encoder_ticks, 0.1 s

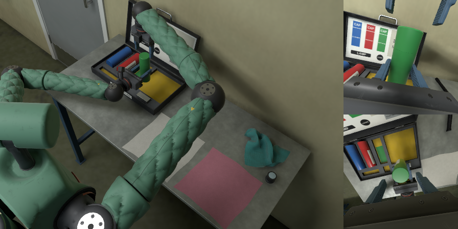R joints 103 3 -91 76 102 -92 74, 789 240 307, 0 0 -100, -1 -100 0, 80. L joints 51 57 -66 127 -22 -65 86, 787 240 192, 100 0 0, 0 -100 0, 51. Torso joints 662. Base. Camera -34 -569 1317, 49 37 -79, 64 -77 3
3217,2081,1015,2914,3207,996,2890,80,2623,2694,1293,3498,1803,1304,3023,51,662,0,0,2048

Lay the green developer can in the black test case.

3216,2090,1016,2922,3207,994,2889,73,2627,2695,1293,3498,1821,1304,3016,43,663,0,0,2048
